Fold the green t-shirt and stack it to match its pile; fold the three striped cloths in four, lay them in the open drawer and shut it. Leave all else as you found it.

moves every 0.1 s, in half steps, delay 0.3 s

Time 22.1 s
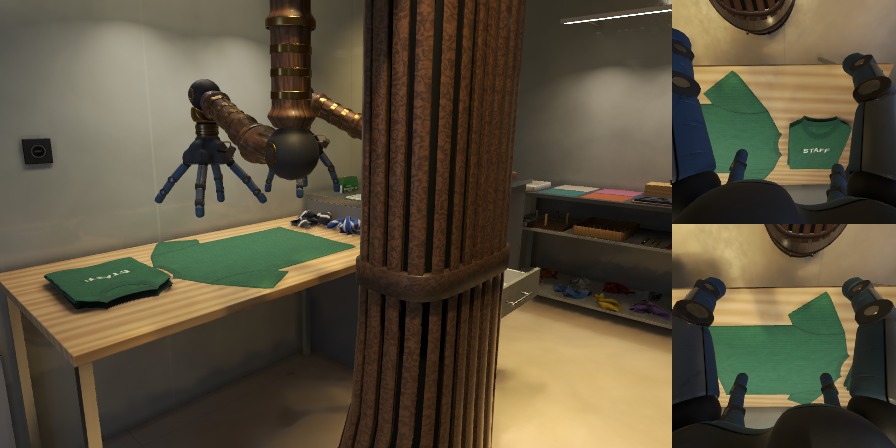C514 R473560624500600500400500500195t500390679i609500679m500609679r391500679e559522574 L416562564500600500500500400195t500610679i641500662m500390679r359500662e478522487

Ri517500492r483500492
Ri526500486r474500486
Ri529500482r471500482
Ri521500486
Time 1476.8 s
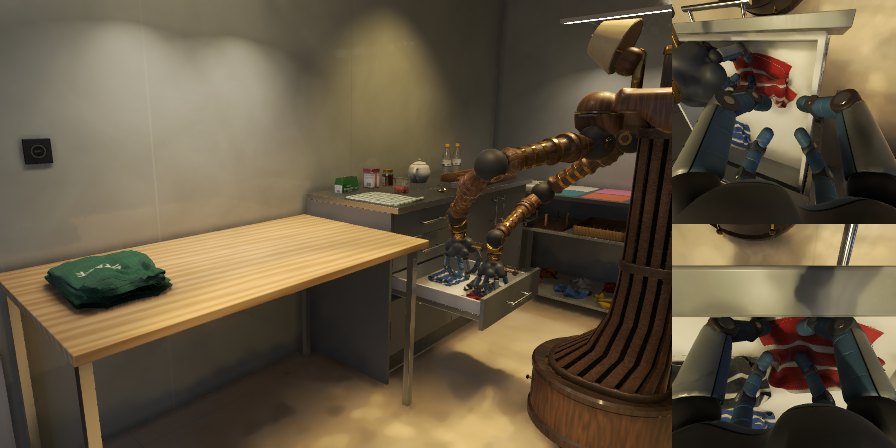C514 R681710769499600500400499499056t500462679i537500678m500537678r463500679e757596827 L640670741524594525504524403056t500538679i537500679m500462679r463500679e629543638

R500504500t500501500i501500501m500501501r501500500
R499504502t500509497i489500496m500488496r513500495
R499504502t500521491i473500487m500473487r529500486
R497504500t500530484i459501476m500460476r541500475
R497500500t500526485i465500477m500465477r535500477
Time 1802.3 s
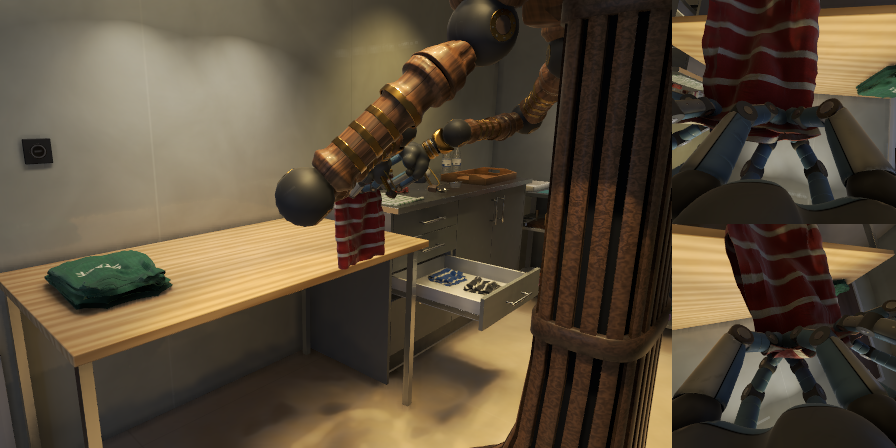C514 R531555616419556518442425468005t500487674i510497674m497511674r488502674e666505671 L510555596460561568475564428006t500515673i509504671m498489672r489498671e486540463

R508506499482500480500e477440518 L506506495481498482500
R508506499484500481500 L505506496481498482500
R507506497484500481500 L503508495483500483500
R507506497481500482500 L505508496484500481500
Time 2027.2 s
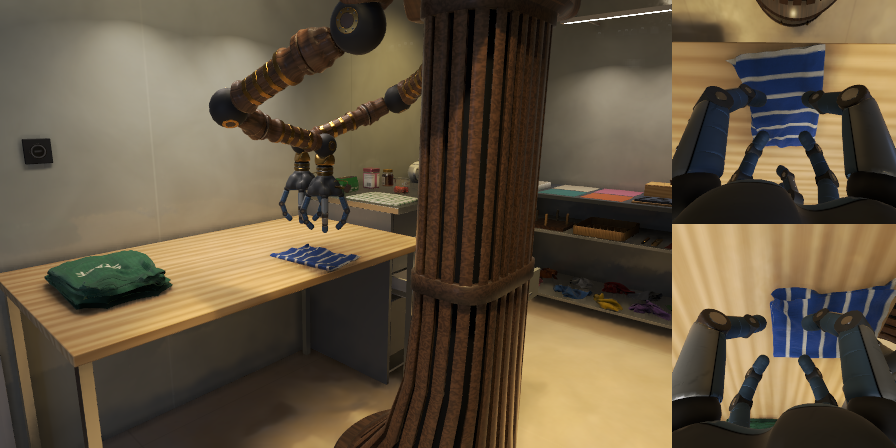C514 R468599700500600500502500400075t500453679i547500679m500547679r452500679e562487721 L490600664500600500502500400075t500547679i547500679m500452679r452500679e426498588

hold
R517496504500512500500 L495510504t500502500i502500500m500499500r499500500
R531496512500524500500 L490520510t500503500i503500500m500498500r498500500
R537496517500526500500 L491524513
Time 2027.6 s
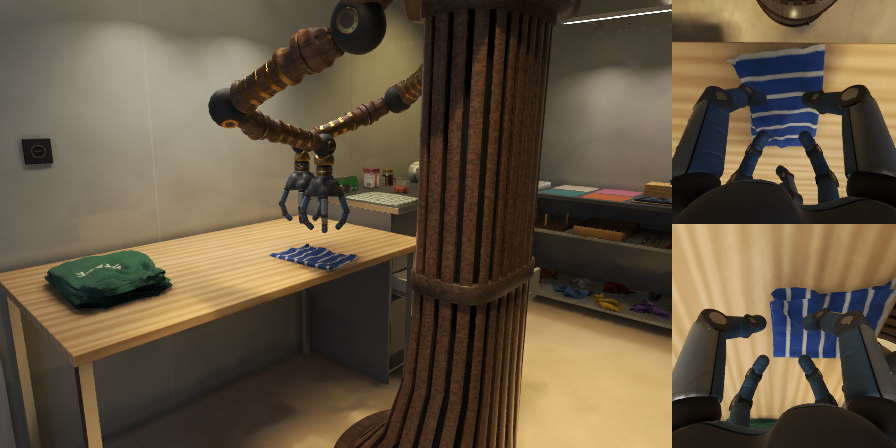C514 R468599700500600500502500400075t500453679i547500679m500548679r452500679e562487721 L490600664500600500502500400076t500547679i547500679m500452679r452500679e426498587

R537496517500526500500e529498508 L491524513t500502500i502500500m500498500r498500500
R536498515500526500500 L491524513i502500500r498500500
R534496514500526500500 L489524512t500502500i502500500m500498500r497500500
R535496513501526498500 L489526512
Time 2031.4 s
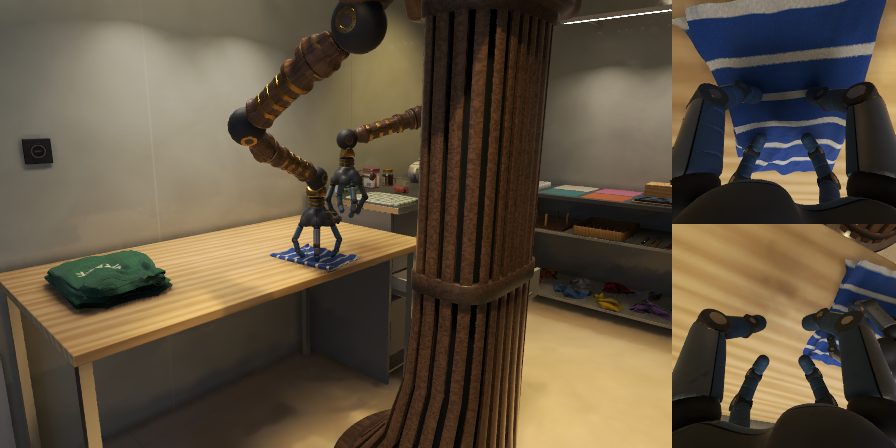C514 R511597714500600500407500464075t500453679i547500679m500548679r452500679e609493724 L483629674500600500502500400089t500555679i554500679m500446679r445500679e437511592

hold
hold
L506506492
L509504487500502500500
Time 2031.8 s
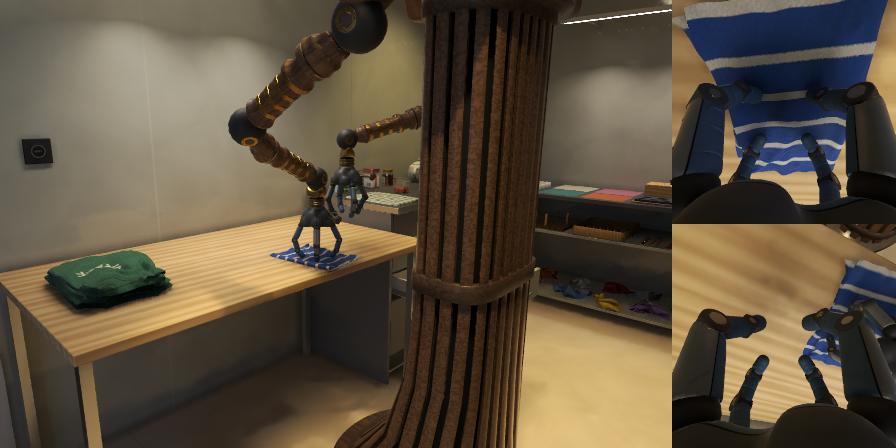C514 R511597714500600500407500464075t500453679i547500679m500548679r452500679e609493724 L483629674500600500502500400090t500555679i554500679m500445678r445500679e438511592

L514504483i501499500
L514504483
L514504483498502499500i502501501
L514504483i502501501m501500501
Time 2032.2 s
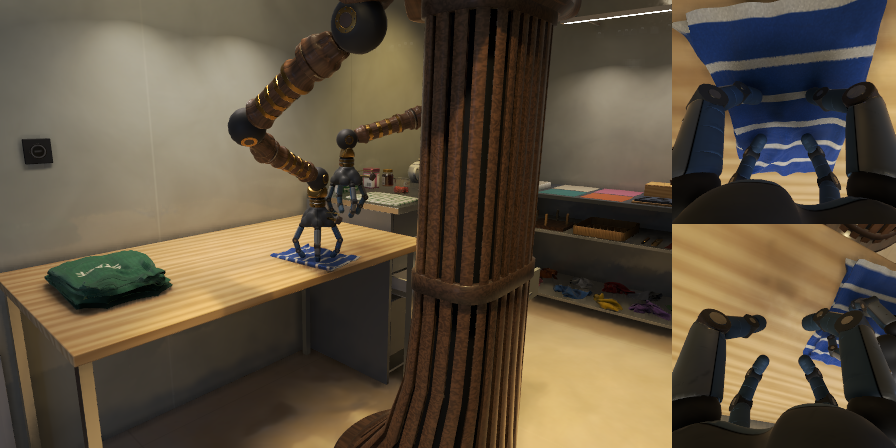C514 R511597714500600500407500464075t500453679i547500679m500548679r452500679e609493724 L484629673500600500501500400090t500554679i554499678m499445678r445500679e438512592

L514504483501502498500i502501501
L512504484i502501501m502501501e500500500
L512506484498502499500
L514506483498504499500t500501500
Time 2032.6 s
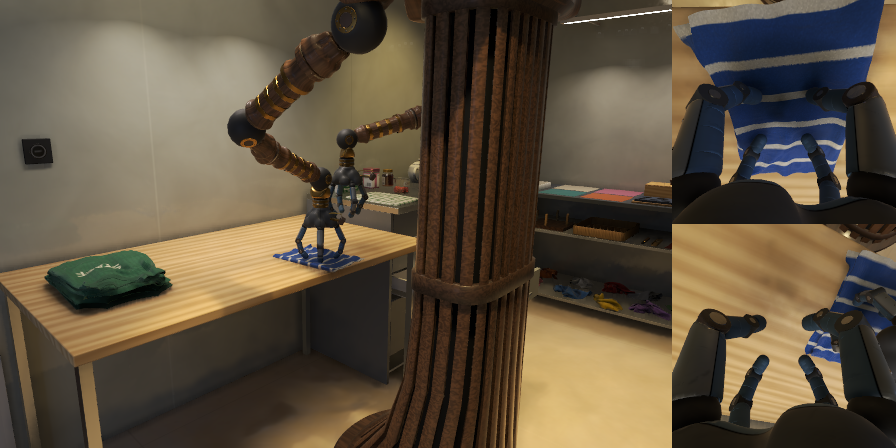C514 R511597714500600500407500464075t500453679i547500679m500548679r452500679e609493724 L487629670500600500500500400090t500554679i554499679m499444679r445499679e437512591

L516506482i502502501
L514506483m502501500
L514506483497502500500t500501500i502502500r501501501
L516506482t500501500
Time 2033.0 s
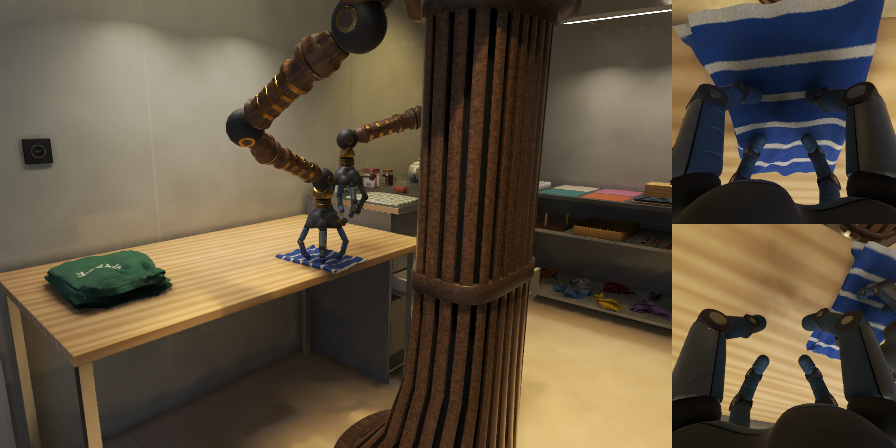C514 R511597714500600500407500464075t500453679i547500679m500548679r452500679e609493724 L489629668500600501498501400090t500554679i554499679m499445679r445499679e436512590

L514506483498502499500r501502500
L513506482498504499500
L513506482i502500500
L513504485498502499500t500499500
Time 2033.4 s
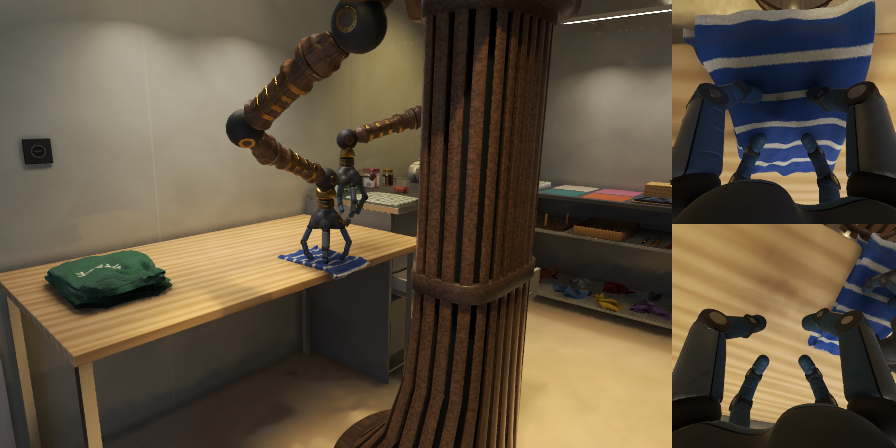C514 R511597714500600500407500464075t500453679i547500679m500548679r452500679e609493724 L491629666500600500497500400090t500555679i555501679m500445679r445499679e437513590

L513504485
L513504485498502499500
L512504484m501501499
L512504484498502499500e502500504
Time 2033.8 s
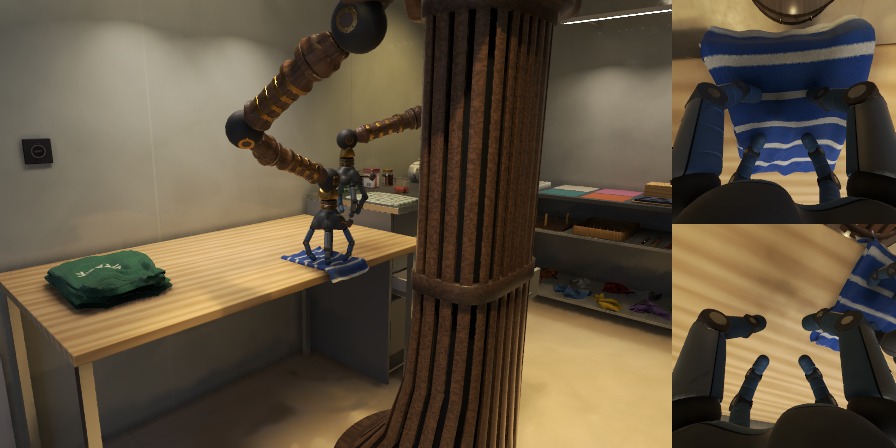C514 R511597714500600500407500464075t500453679i547500679m500548679r452500679e609493724 L494629663500600500495500400090t500555679i556501679m500445679r446501679e436513589

L513504485i500499501
L513504485500502500500t500501500r500500501
L512504484500502500500m500499501
L512504484498502499500m499499501
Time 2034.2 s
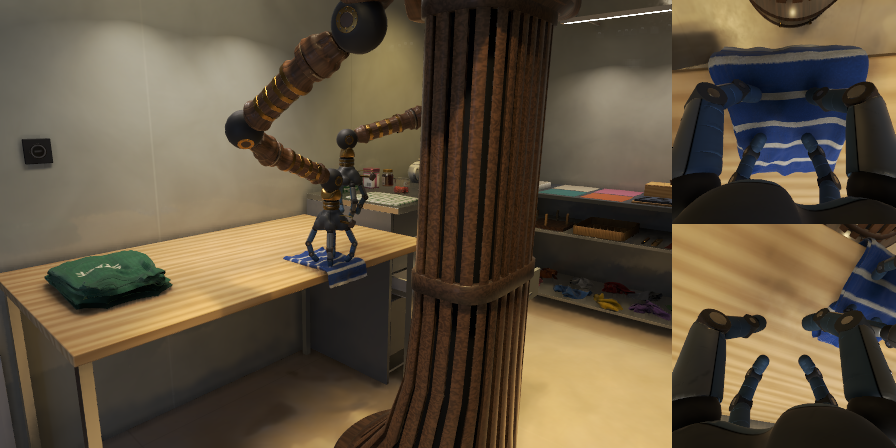C514 R511597714500600500407500464075t500453679i547500679m500548679r452500679e609493724 L496629661500600500494500400088t500554679i556501679m501446678r446501679e436513588

hold
Lr500501500
Li502501501
hold
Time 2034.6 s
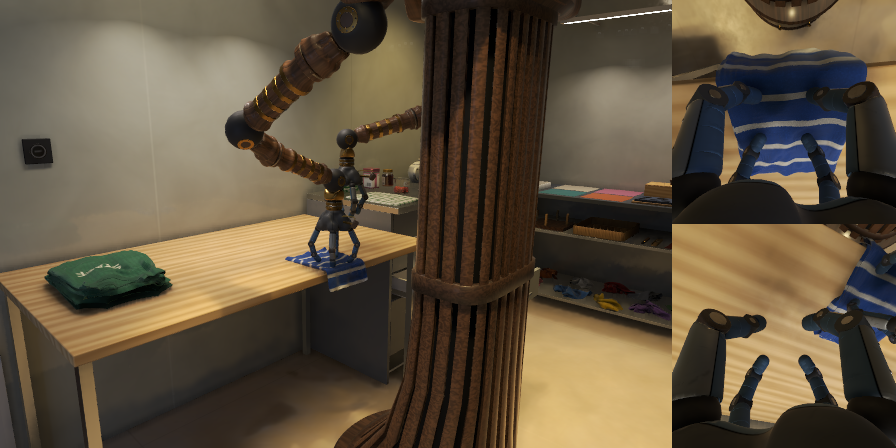C514 R511597714500600500407500464075t500453679i547500679m500548679r452500679e609493724 L499629658500600500492500400090t500555679i554499679m500445679r445500679e436514588

Li502502501r501501500
hold
hold
hold
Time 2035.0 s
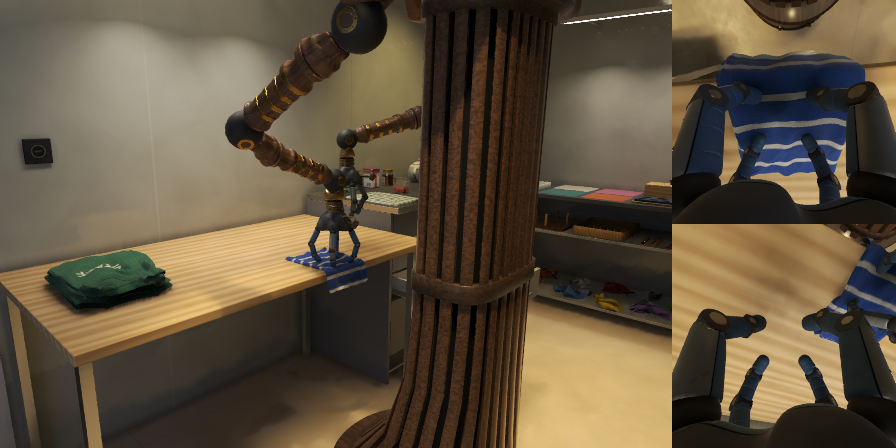C514 R511597714500600500407500464075t500453679i547500679m500548679r452500679e609493724 L499629658500600500492500400090t500555679i554499679m500445679r445500679e436514588

Li503502500
hold
hold
hold
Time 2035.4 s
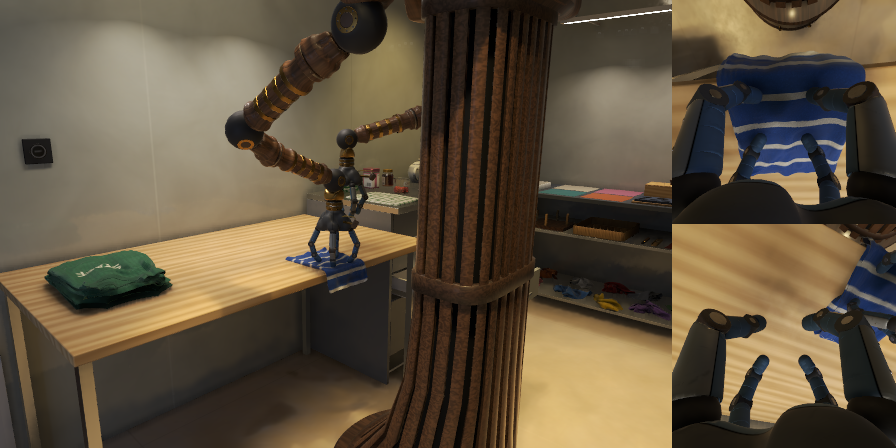C514 R511597714500600500407500464075t500453679i547500679m500548679r452500679e609493724 L499629658500600500492500400090t500555679i554500679m500445679r445500679e436514588

hold
Lr502502500
hold
Li502500501
Lr501501500
hold
Lm500500499
hold
L502504494
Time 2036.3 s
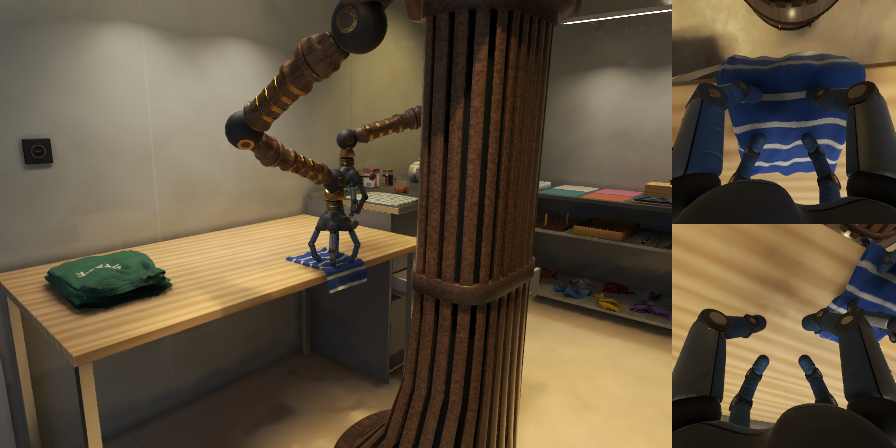C514 R511597714500600500407500464075t500453679i547500679m500548679r452500679e609493724 L499629658500600500492500400090t500555679i555500679m500445679r446501679e436514588

L506504492
L507504490i502500500m500500501
L507504490r500500501
L507504490
L508504489r499500500
L507504490i501501501
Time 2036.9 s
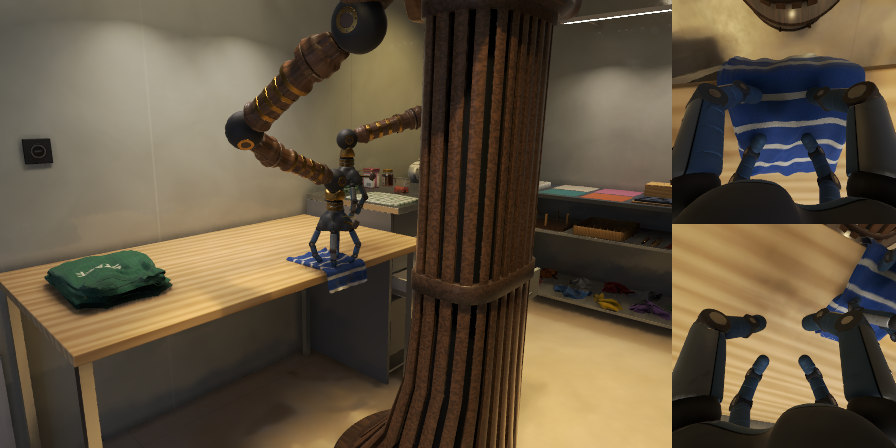C514 R511597714500600500407500464075t500453679i547500679m500548679r452500679e609493724 L500629658500600500492500400090t500555679i555500679m500445678r446501679e436514588

Lr500501500
hold
hold
R502498484499504502500 L502496494
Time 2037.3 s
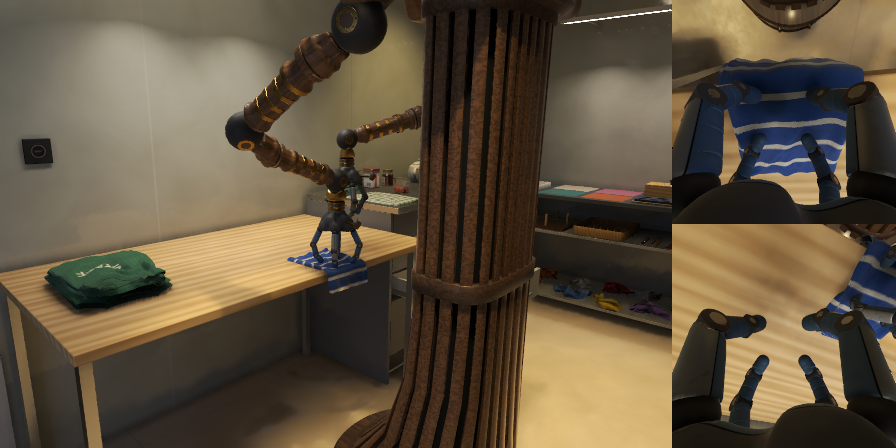C514 R511597714500600500407500464075t500453679i547500679m500548679r452500679e609493724 L501629657500600500492500400090t500555679i555500679m500445679r445500679e436514588

R502498470496510502500 L502488494
R502498467496512502500 L502482497
R502498467497512500500 L501478498i499500500
R500498466496512502500 L500478497i499499499e493484507
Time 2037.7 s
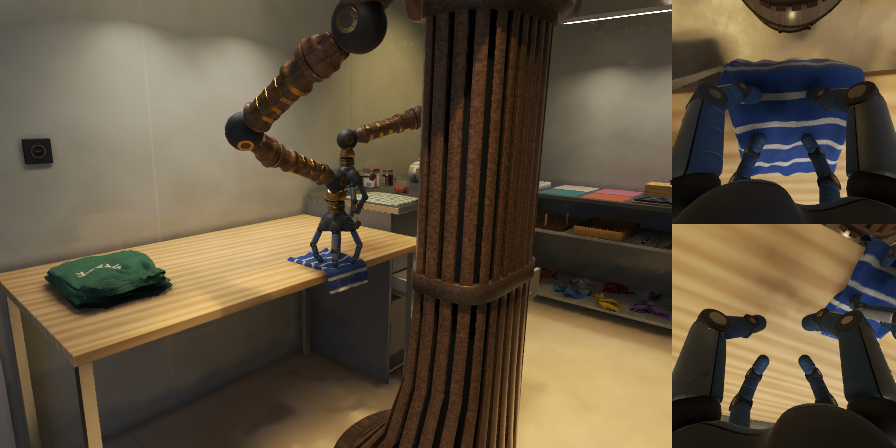C514 R511597713499600499406499466075t500453679i547500679m500548679r452500679e610493724 L501629656500600500492500400090t500555679i555500679m500445679r445500679e436514587

R500500466496512502500 L498478496i498499499m500501500
R503500468496510502500 L490476490501500498500t500497500i494499499m500506499r505500499
R504498466496508502500 L481472482502498497500t500498500i498500500m500501500r502500500
R505498465498506503500 L475470477503496495500t500497499i496500499m500504499r505500499
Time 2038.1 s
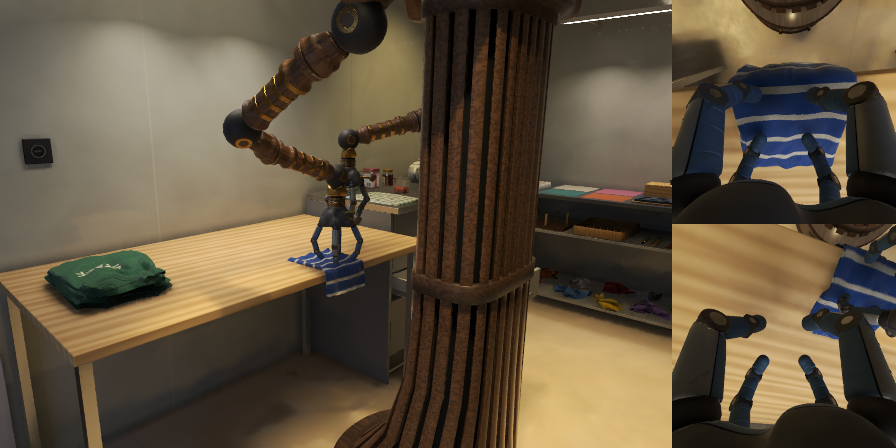C514 R511597706498600497404497474075t500453679i547500679m500548679r452500679e612497722 L501625656500600500492500400090t500555679i556501679m500445679r445500679e435512587

R505498465498506503500e503508495 L475470477503496495500t500494499i492500498m500508498r509500498
R504498466496506502500 L477470477505498496500t500499500i501500500m500499500r500499500
R503498468496506502500 L477470477505498496500t500500501i502500501m500498501r498500501
R506500467496506502500 L476472478503496495500
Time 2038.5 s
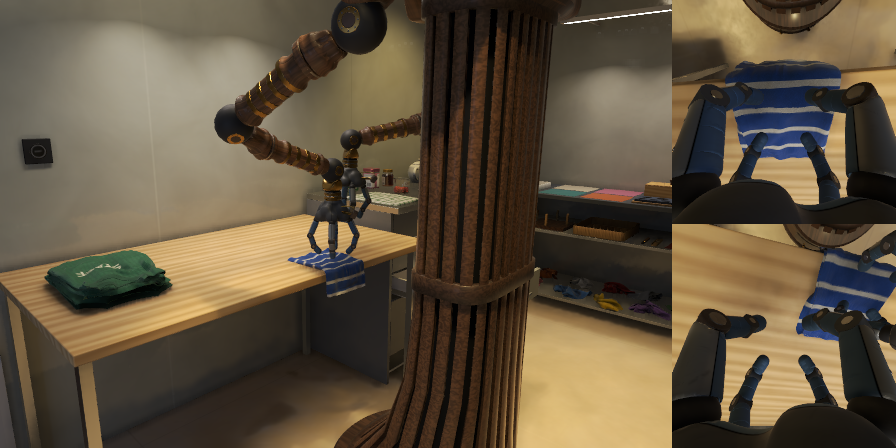C514 R512597698495600494402494481075t500453679i547500679m500548679r452500679e614500721 L497619653502600502494502400085t500553678i552500678m500448679r448500679e429509582

R506498467496506502500 L475472480503496495500m500499501r499500501e474480467
R504498466499508502500 L476470478502498497500t500497499i495500499m500505499r505500499
R504500466499508502500 L476470478502498497500t500498500i498500500m500502500r502500500
R505500465496506502500 L476470478503496495500t500497499i496500499m500505499r504500499
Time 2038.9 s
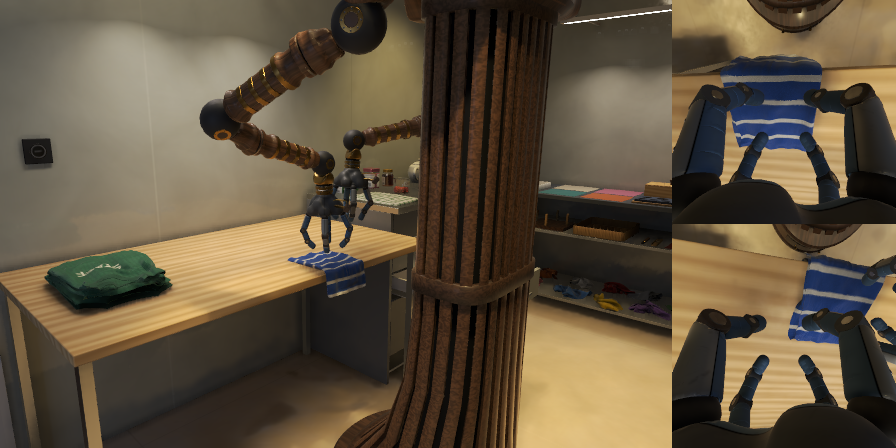C514 R513597691493599492401492486075t500453679i547500679m500548679r452500679e616502719 L492612649506600505496506400082t500551679i551500679m500449679r449500679e422506573

R504498466496506502500 L477470477503496495500t500499501i500500501m500500501r500500501
R504498466498506503500 L477470477503498495500t500498499i497500499m500504499r504500499
R506498467498506503500 L476470478503498495500t500499501i500500501m500500501r500500501
R506498467496506502500 L476472478503496495500
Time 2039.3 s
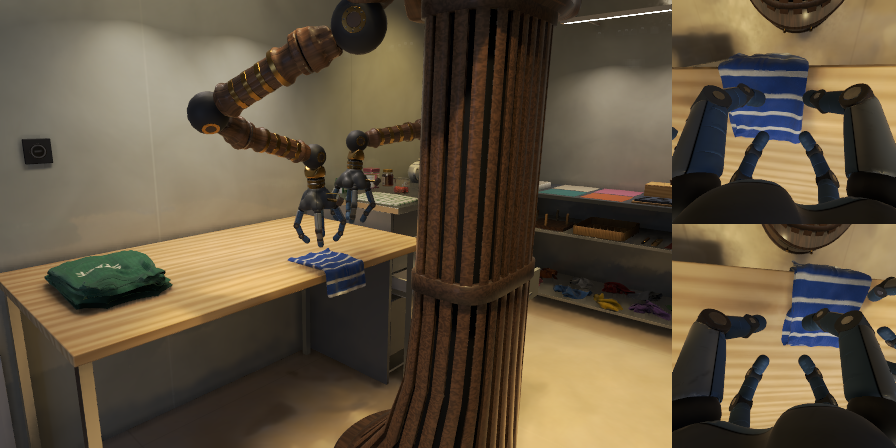C514 R514597684491599490401490492075t500453679i547500679m500548679r452500679e619506717 L487606645508599508499508400077t500549678i549500678m500452679r452500678e417502564

R505500469496506502500 L479474481502496497500e483478466
R502500480 L486484488m500499500
R501498491500502500500 L496494495500500500500
hold
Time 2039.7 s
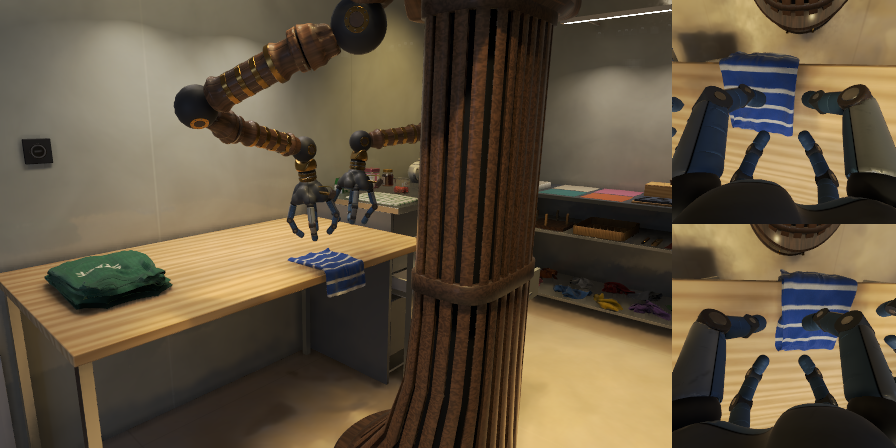C514 R515597677488599488401488497075t500453679i547500679m500548679r452500679e621509715 L482599640512599512502511401075t500547679i548500679m500453679r453500679e413498554

hold
hold
hold
R501500498
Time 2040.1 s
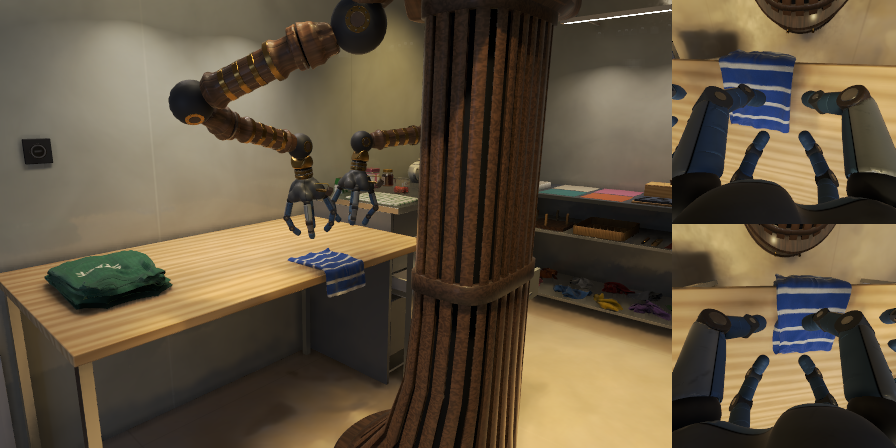C514 R515597675488598488401488499075t500453679i547500679m500548679r452500679e622510714 L480597639512598512502512401075t500547679i548500679m500452679r452500679e411496551

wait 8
B498500500
B491498500
B481496500
B470495500
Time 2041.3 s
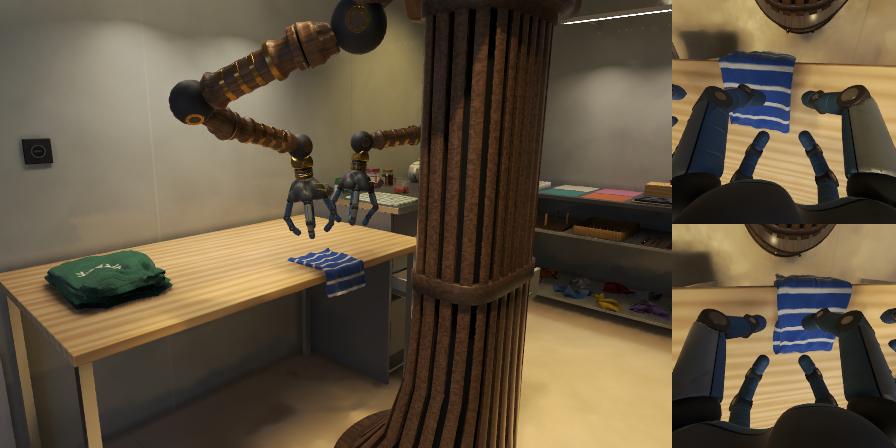C514 R515597675488598488401488499075t500453679i547500679m500548679r452500679e622510714 L480597639512599512502512401075t500547679i548500679m500452679r452500679e411496551

R508496496 B461493500
B452491500
B446490500
B441489500
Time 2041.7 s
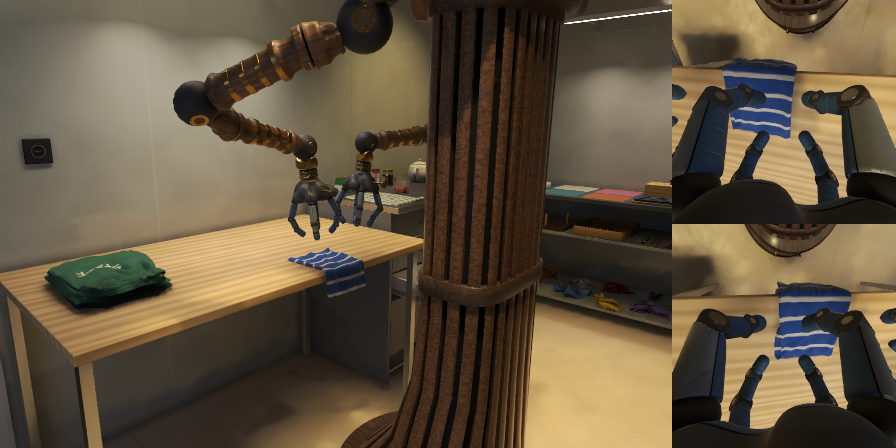C514 R521597671488598487401488499075t500453679i547500679m500548679r452500679e629510709 L486597635513598512502512401076t500547679i548500679m500452679r452500679e418496547

B438489500
B437489499
B437488499
B438488500
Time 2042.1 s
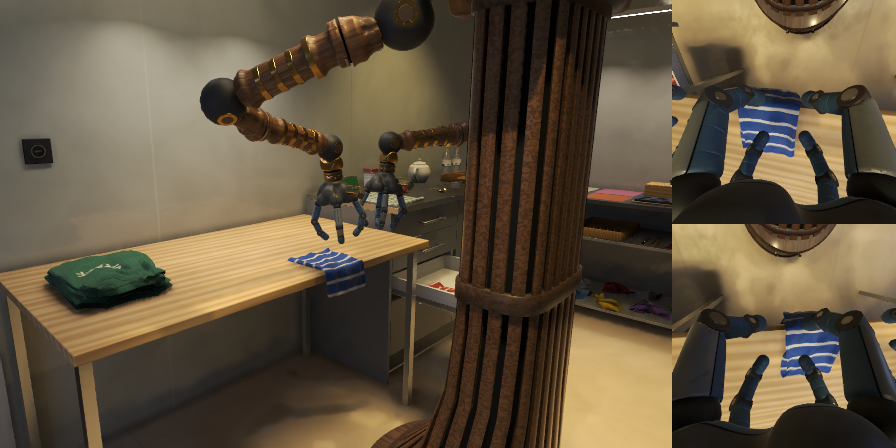C514 R539597659488598488401488499075t500453679i547500679m500548679r452500679e649510696 L504597623512599512502512401076t500547679i548500679m500452679r452500679e438496534

B441489500
B447491500
B454492500
B462493500
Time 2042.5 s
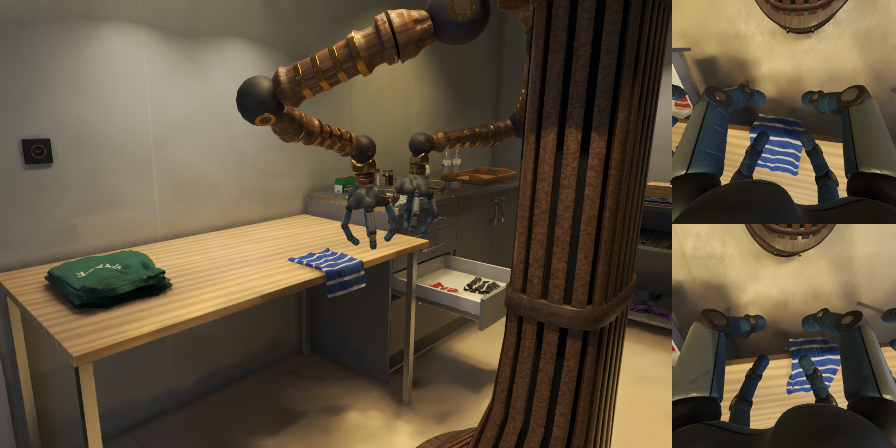C514 R566597641488598488401488500075t500453679i547500679m500548679r452500679e673510680 L531597605512599512502512401076t500547679i548500679m500452679r452500679e462496518

B472495500
B482497500
B492498500
hold
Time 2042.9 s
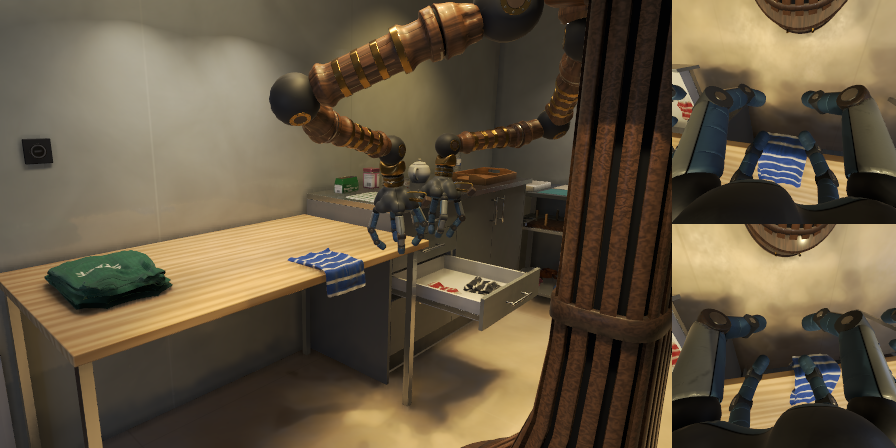C514 R584597629488598488401487500075t500453679i547500679m500548679r452500679e690510668 L549597593512599512502512401076t500547679i548500679m500452679r452500679e480496506

hold
hold
hold
hold
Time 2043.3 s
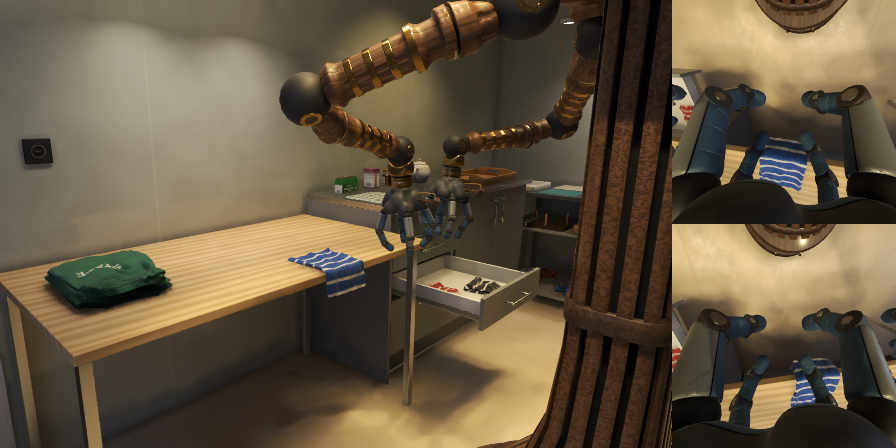C514 R588597627488598488401488500075t500453679i547500679m500548679r452500679e694510665 L553597591512599512502512401076t500547679i548500679m500452679r452500679e484496504

hold
hold
hold
hold
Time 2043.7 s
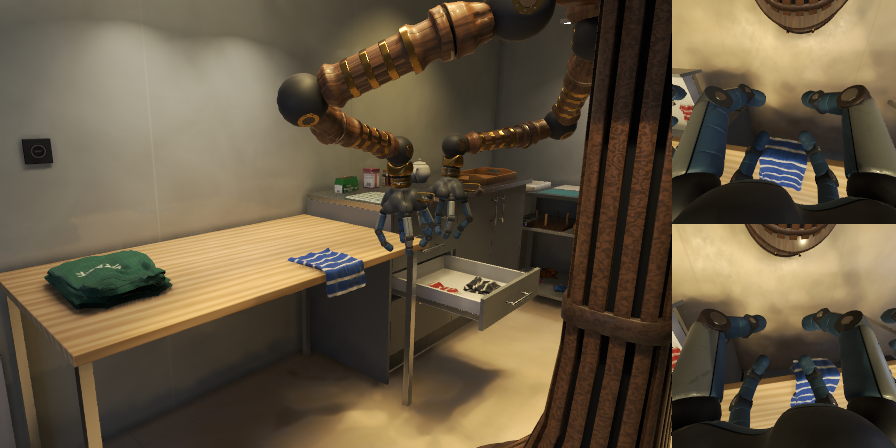C514 R588597627488598488401488499075t500453679i547500679m500548679r452500679e695510665 L553597591512599512502512401076t500547679i548500679m500452679r452500679e484496503

R501500498 L501502498
R502506497e497508500 L502506497e500508500
R502514497e497516500 L501512496e500514500
R500520497e496522502 L500518497e499520502
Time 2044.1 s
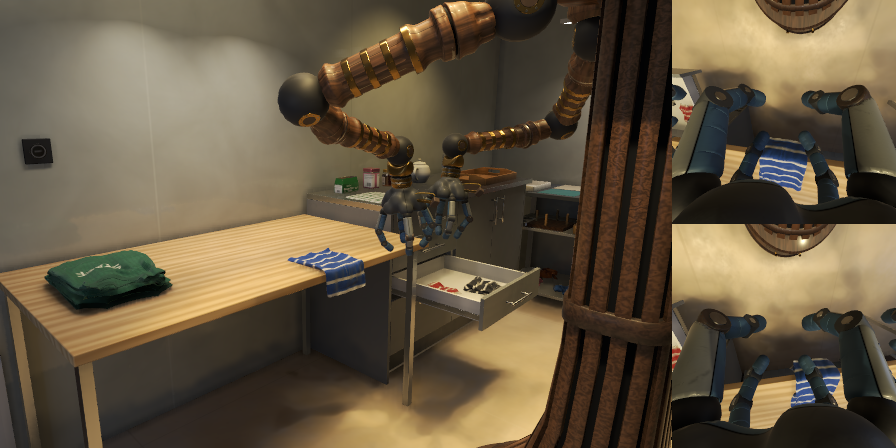C514 R588597627488598488401488500075t500453679i547500679m500548679r452500679e695510665 L553597591512599512502512401076t500547679i548500679m500452679r452500679e484496503

R500524497e496528502 L501526498e500526503
R501530498e497534500 L501532498e500534503
R501536498e497538500 L501536498e500538500
R501542498e496542499 L501542498e502542501
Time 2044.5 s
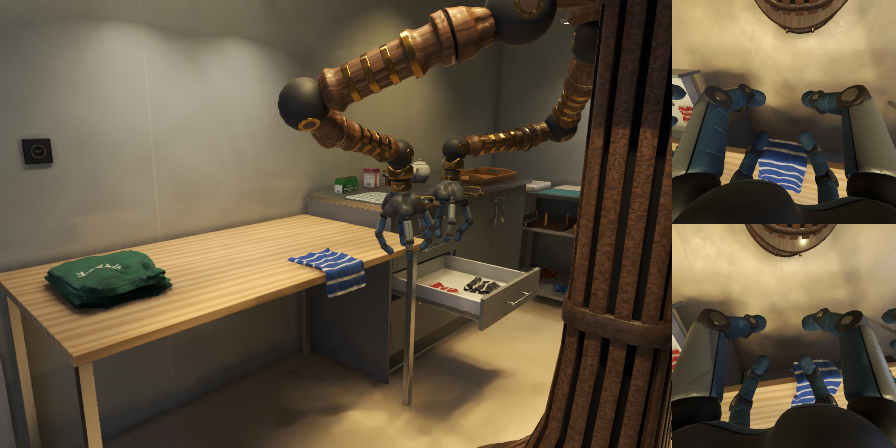C514 R588600627488598488401488500075t500453679i547500679m500548679r452500679e695513665 L553600590512599512502512401076t500547679i548500679m500452679r452500679e484499503

R500548497e496544499 L500548497e502546501
R500548497e496544499 L500548497e502546501
R501542498e496542499 L501542498e502544501
R501538498e497540500 L501538498e500540503
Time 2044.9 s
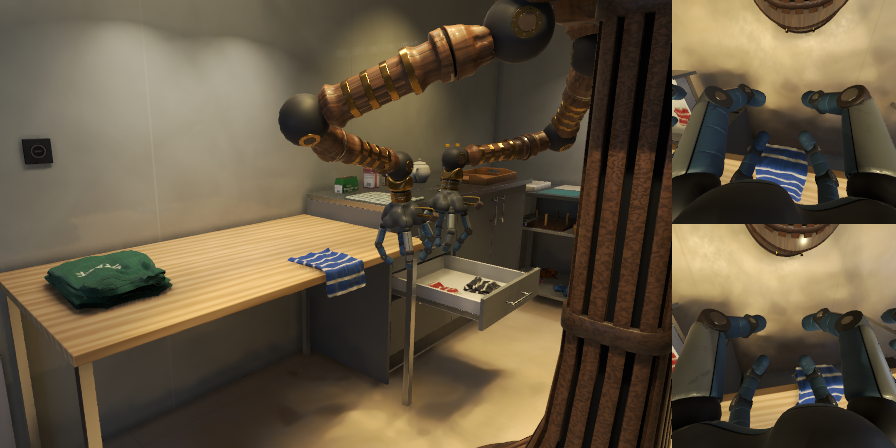C514 R588609627488598488401488500075t500453679i547500679m500548679r452500679e695522665 L553609591512599512502512401076t500547679i548500679m500452679r452500679e484507503

R501536498e497540500 L502536497e499538502
R501536498e497540500 L502538497e499540502
R501538498e497542500 L500538497e500540500
R500540497e496542499 L500540497e502542501
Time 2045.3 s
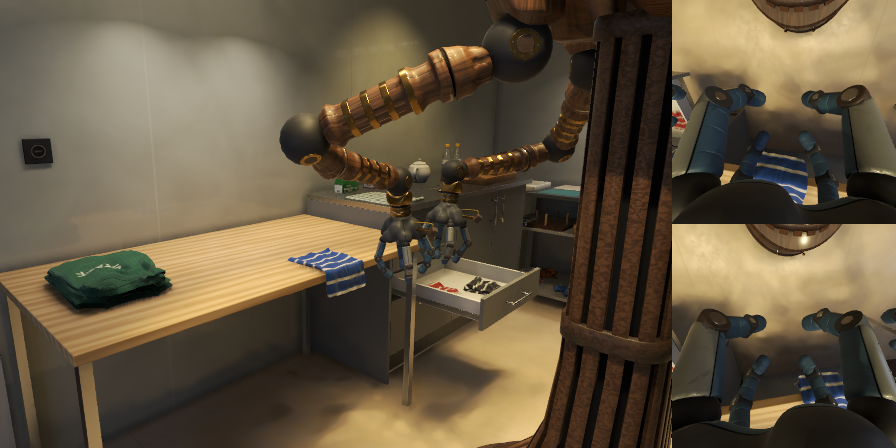C514 R588618627488598488401488500075t500453679i547500679m500548679r452500679e695531665 L553618591512599512502512401076t500547679i548500679m500452679r452500679e484517503

R500538497e494540501 L501538498e500538503
R501540498e496540502 L501540498e500540503
R501538498e497540500 L501538498e499540502
R501536498e497540500 L501536498e500540500
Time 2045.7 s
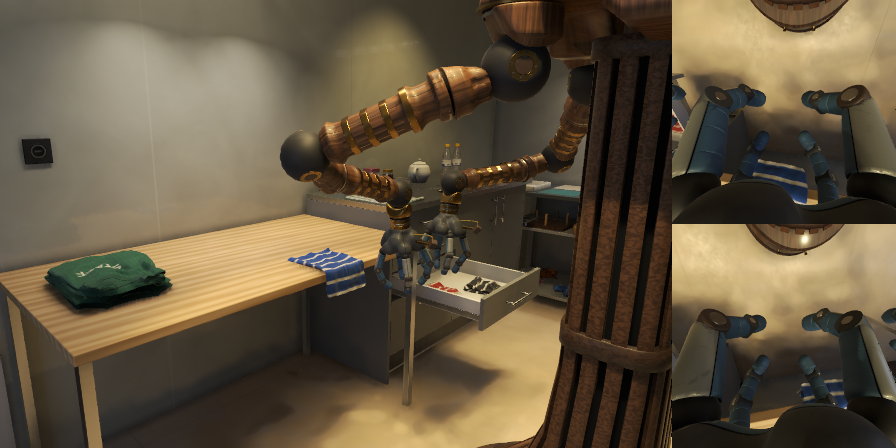C514 R588628627488598488401488500075t500453679i547500679m500548679r452500679e695540665 L553628590512599512502512401076t500547679i548500679m500452679r452500679e484526503

R501538498e497540500 L500538497e502540501
R500540497e497540500 L500540497e502540501
R500534497e496538502 L501534498e499536502
R501536498e496540502 L501536498e500540503
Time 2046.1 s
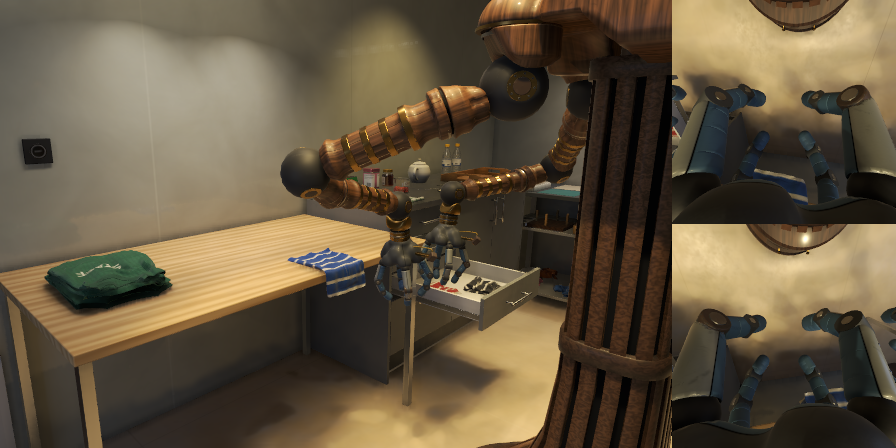C514 R588637627488598488401488500075t500453679i547500679m500548679r452500679e695549665 L553637590512599512502512401076t500547679i548500679m500452679r452500679e484535503

R501542498e497542500 L501542498e502544501
R501542498e497542500 L501542498e502542501
R501538498e497540500 L500538497e499538502
R501536498e497540500 L500536497e499538502
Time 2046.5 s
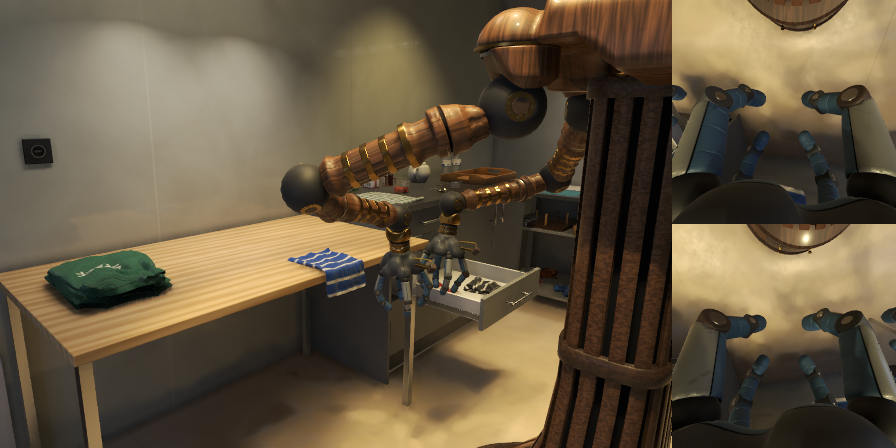C514 R588646627488598488401488500075t500453679i547500679m500548679r452500679e695558665 L553646590512599512502512401076t500547679i548500679m500452679r452500679e484544503

R500538497e497542500 L501540498e502542501
R500538497e497542500 L501540498e502542501
R501538498e496540502 L501536498e500540503
R501538498e496540502 L500538500e499540502
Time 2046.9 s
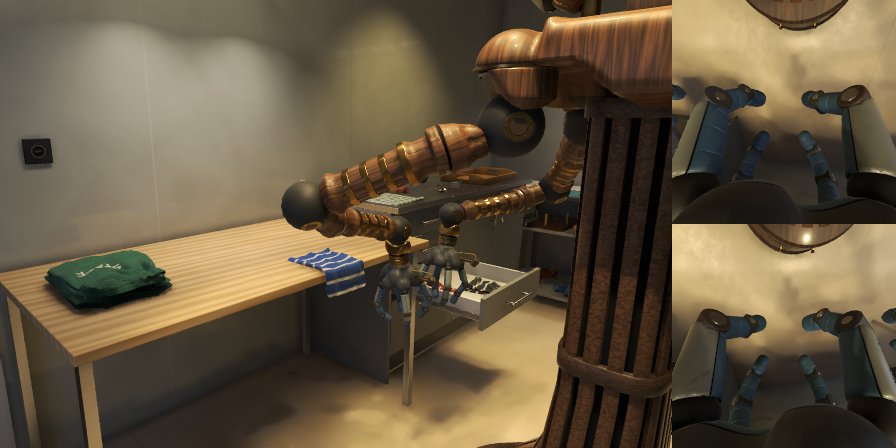C514 R588655627488598488401488500075t500453679i547500679m500548679r452500679e695567665 L553655590512599512502512401076t500547679i548500679m500452679r452500679e484553503

R501540498e497542500 L500542500e502542501
R501540498e496542499 L501542498e502542501
R501540498e497542500 L501540498e500540500
R500540497e497542500 L501538498e500540500
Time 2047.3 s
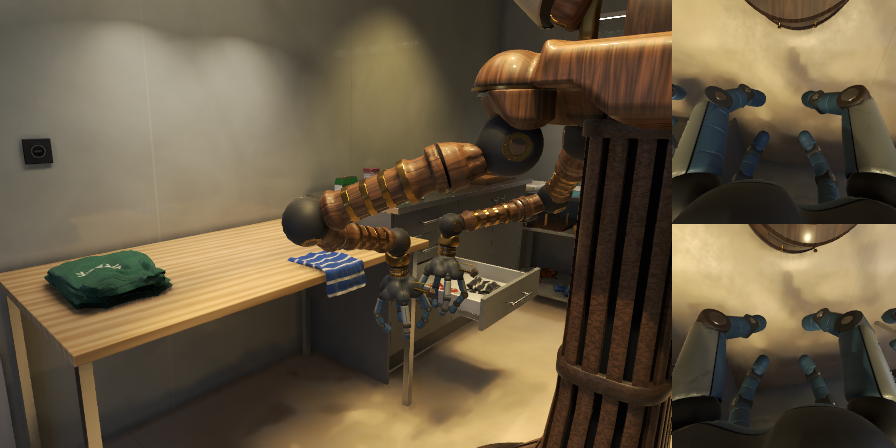C514 R588664627488598488401488500075t500453679i547500679m500548679r452500679e695576665 L553664590512599512502512401076t500547679i548500679m500452679r452500679e484562503

R498538499e497540500 L500536497e500540500
R500536500e497538500 L500536497e500538500
R501534498e497538500 L501536498e500536503
R501536498e497538500 L501536498e500538503
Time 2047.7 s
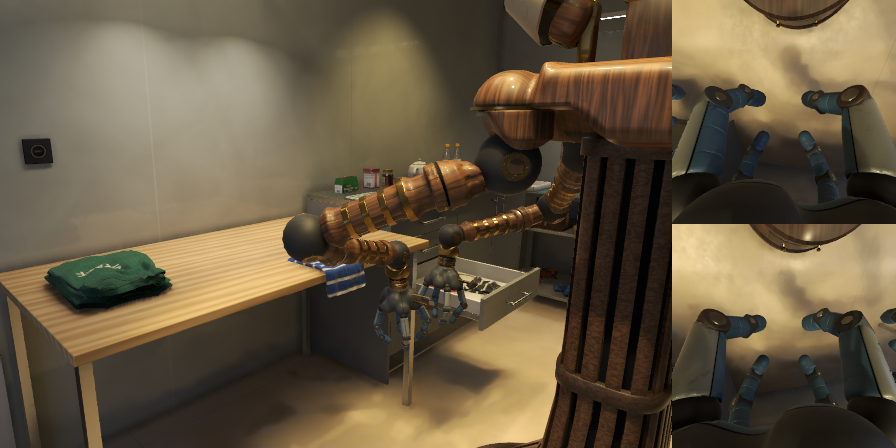C514 R588673627488598488401488500075t500453679i547500679m500548679r452500679e695586665 L553673591512599512502512401076t500547679i548500679m500452679r452500679e484571503

R501538498e497540500 L501538498e502540501
R501536498e497540500 L501536498e500540500
R501538498e497540500 L501538498e500540500
R500538500e497540500 L498538499e499538502
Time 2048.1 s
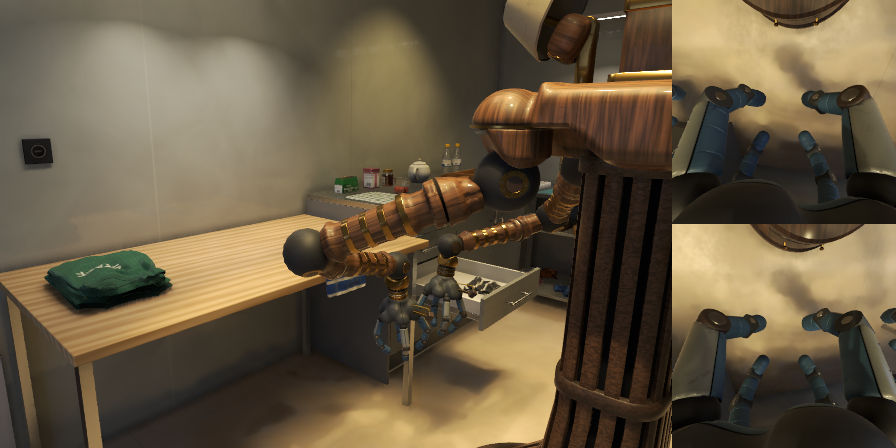C514 R588682627488598488401488500075t500453679i547500679m500548679r452500679e695594665 L553682590512599512502512401076t500547679i548500679m500452679r452500679e484580503

R500534500e496538502 L500536500e499538502
R500530497e498536503 L501530498e499536502
R500524497e498532503 L501524498e499530502
R501516498e497522500 L498516499e499520502
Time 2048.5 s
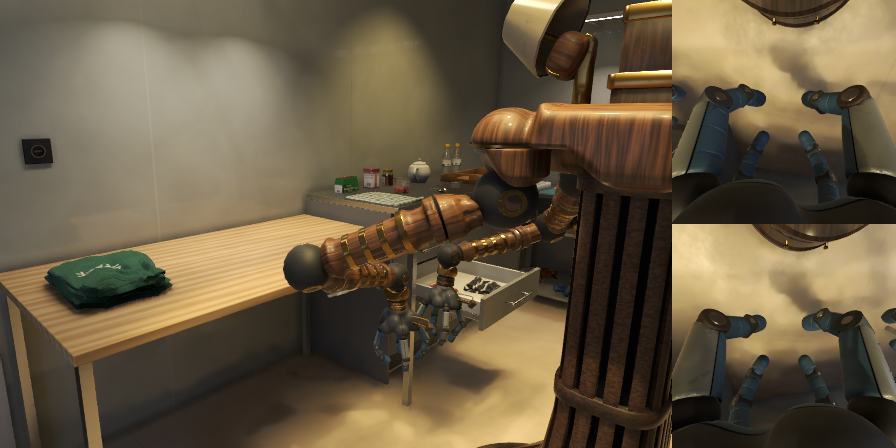C514 R588690627488598488401488500075t500453679i547500679m500548679r452500679e695603665 L553690590512599512502512401076t500547679i548500679m500452679r452500679e484589503

R501510498e497512500 L500510497e500512500
L501506498
hold
hold
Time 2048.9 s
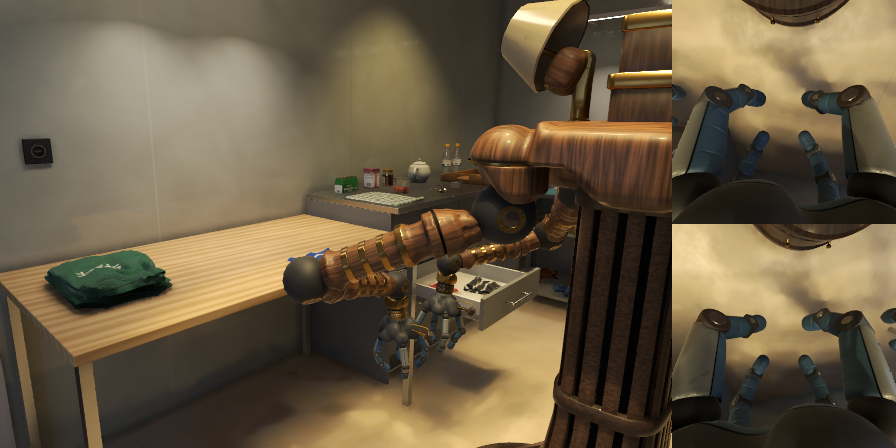C514 R588696627488598488401488499075t500453679i547500679m500548679r452500679e695610665 L553696590512599512502512401076t500547679i548500679m500452679r452500679e484595503

hold
R488494499510500510500 L490492500510500510500
R477486498519500521500 L479484502521500519500
R472482498523500523500 L477482501524500522500
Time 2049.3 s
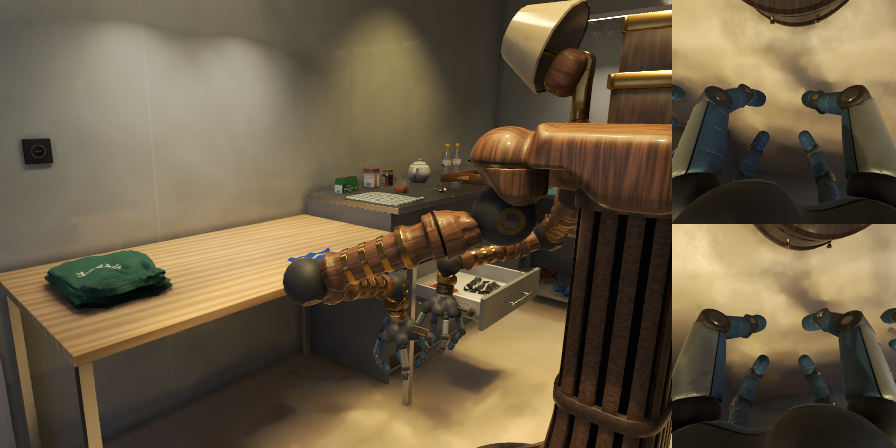C514 R588697627488598488401488500075t500453679i547500679m500548679r452500679e695610665 L553697590512599512502512401076t500547679i548500679m500452679r452500679e484596503

R471482496523500523500 L479484502524502525500
R471482496523498523500 L478484504524502525500
R472484498521498525500 L478484504524500522500e501508478
R472484498521500525500 L478482504524500522500
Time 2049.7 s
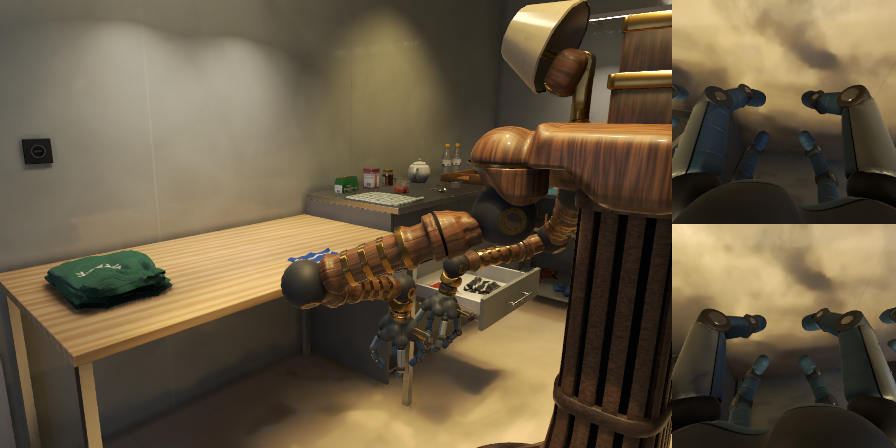C514 R582694627474597501404474497075t500453679i547500679m500548679r452500679e697612664 L548694591499597526499526403076t500547679i548500679m500452679r452500679e483596499

R472484498524500525500 L479484502524500525500
R472484498524500525500 L479484502524500525500
R472484498521500525500 L476484503524500522500
R471484496521500525500 L478484504524500522500
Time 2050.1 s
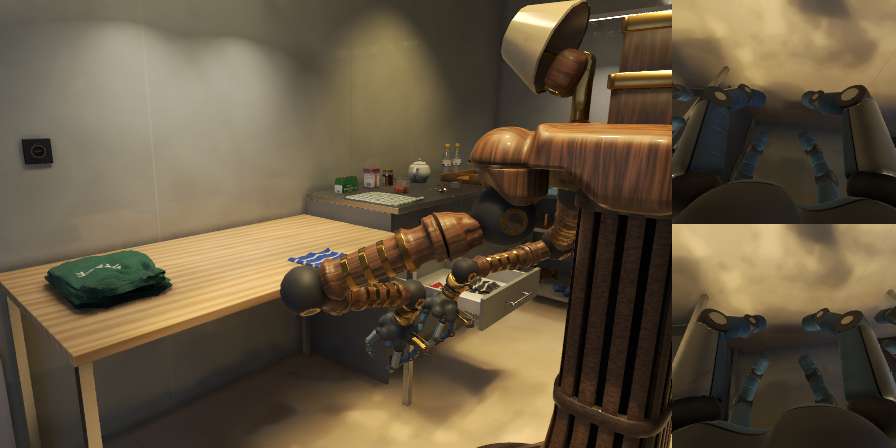C514 R575690627457589516410458490075t500453679i548500679m500548679r452500679e700617660 L542690593483589543492542410076t500547679i548500679m500452679r452500679e483598494

R472484498523500523500 L478486504524500525500e509518484
R472484498523500523500 L477486505524500525500
R471486499523500526500 L477484505523500523500
R471486499523500526500 L478484504524500522500
